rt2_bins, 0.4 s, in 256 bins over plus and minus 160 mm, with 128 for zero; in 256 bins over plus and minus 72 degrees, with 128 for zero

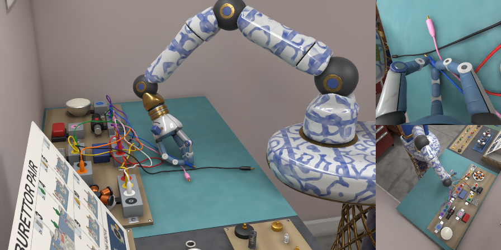R 466 -4 827, -48 39 -79, 61 -49 -62, 14, tips 0 -29 147, 8 -3 140, -8 -3 140. Base. Camera 407 1186 1476, 4 -91 -41, -100 -4 1

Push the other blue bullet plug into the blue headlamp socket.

0 124 124 134 128 128 128 222 128 129 127 128 128 129 128 128 129 128 128 128
